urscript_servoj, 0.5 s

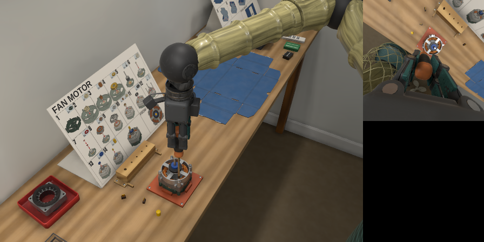R joints 105 60 77 124 -84 -86 -136, 607 -249 257, 0 0 -100, 32 -95 0, 27. Torso joints 698. Camera 277 323 921, 36 -64 -68, -87 -50 0
servoj([1.8366, 1.0527, 1.3515, 2.1580, -1.4596, -1.5078, -2.3822])
rq_move(193)
set_torso([0.698])

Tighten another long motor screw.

servoj([1.8303, 1.0514, 1.3393, 2.1640, -1.4755, -1.4960, -2.3615])
rq_move(254)
